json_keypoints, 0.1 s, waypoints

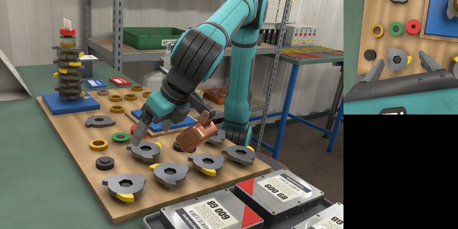R 617 471 934, 23 -39 -89, -85 -52 1, 94. Camera 833 1107 1255, -35 -86 -38, -93 35 8
{"arm": {"points": [589.6, 518.0, 1040.5, 666.0, 500.8, 933.1, 568.5, 441.4, 934.0]}}

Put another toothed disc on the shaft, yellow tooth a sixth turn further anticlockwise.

{"arm": {"points": [592.6, 522.9, 1036.9, 669.3, 506.1, 929.6, 571.9, 446.4, 930.2]}}
